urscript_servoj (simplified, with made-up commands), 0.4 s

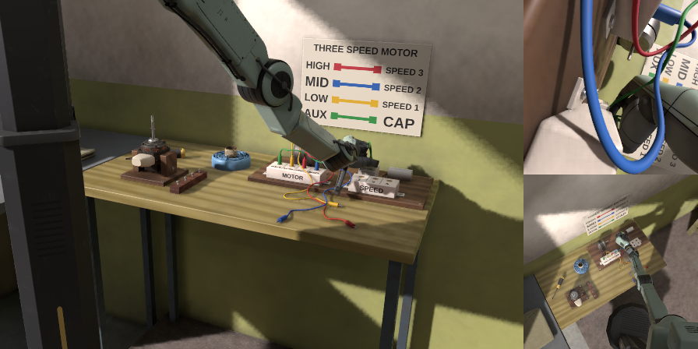R joints -20 37 19 -44 29 -38, 793 321 862, 95 5 -31, -2 100 9, 0, tips 19 44 128, 25 66 131, 8 54 76, -14 52 67. Torso joints 741. Base. Camera -87 -927 1330, 36 87 -33, 93 -37 2
servoj([-0.3549, 0.6525, 0.3347, -0.7753, 0.5040, -0.6679])
rq_move(255)
set_thumb([0.019, 0.044, 0.128])
set_index([0.025, 0.066, 0.131])
set_middle([0.008, 0.054, 0.076])
set_ring([-0.014, 0.052, 0.067])
set_torso([0.741])
set_base([0.000, 0.000, 0.0000])

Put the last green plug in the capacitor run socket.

servoj([-0.3550, 0.5446, 0.5886, -1.0147, 0.4047, -0.4084])
set_thumb([0.026, 0.067, 0.114])
set_index([0.030, 0.043, 0.115])
set_base([0.000, 0.000, 0.0004])
